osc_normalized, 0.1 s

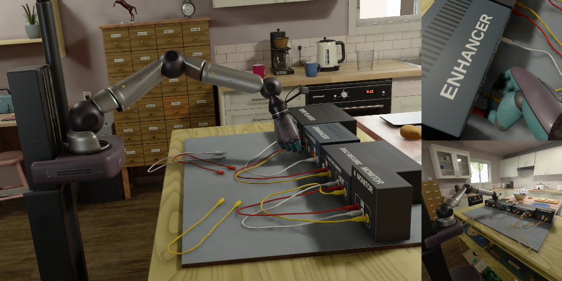R 765 34 40, 36 37 -86, -3 -91 -41, 1, tips 17 35 106, 19 56 107, 7 45 63, -10 43 56, -22 42 51. Base. Camera 419 -1499 547, 3 96 -28, 100 -5 -8

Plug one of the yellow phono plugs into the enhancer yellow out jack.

[0.003, -0.002, 0.002, 0.000, 0.000, 0.000, 1.00, 0.003, 0.025, -0.019, 0.007, -0.022, -0.017, 0.000, 0.000, 0.000, 0.000, 0.000, 0.000, 0.000, 0.000, 0.000, 0.000, 0.000, 0.000]
